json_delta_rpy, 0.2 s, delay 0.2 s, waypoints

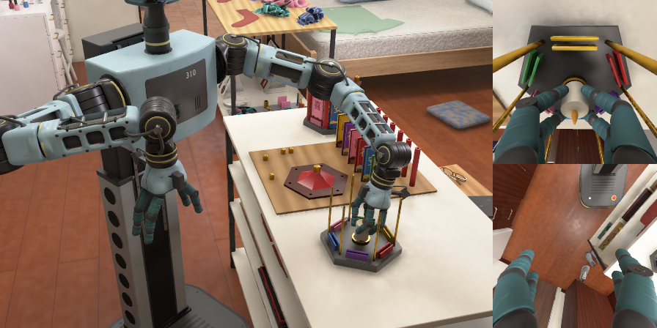R 386 -276 314, 0 0 -100, 0 100 0, 112, tips 19 -66 131, 19 66 131, -19 66 131, -19 -66 131. L 538 247 71, -15 -21 -97, 81 -58 0, 15, tips 19 16 130, 19 -16 130, -19 -16 130, -19 16 130. Base. Camera 1118 -829 979, -58 63 -51, 74 68 -1

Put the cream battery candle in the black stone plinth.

{"right": {"position": {"x": 0.1, "y": 0.3, "z": 0.0}}, "left": {"position": {"x": 0.0, "y": 0.0, "z": -12.0}, "grip": 0.00, "thumb": {"thumb_x": -0.3, "thumb_y": -11.2, "thumb_z": -4.3}, "index": {"index_x": 2.0, "index_y": 18.0, "index_z": -8.0}, "middle": {"middle_x": 2.0, "middle_y": 17.0, "middle_z": -7.0}, "ring": {"ring_x": 2.0, "ring_y": -17.0, "ring_z": -7.0}}, "base": {"forward": 0.1, "left": 0.1, "turn_left": -0.1}}
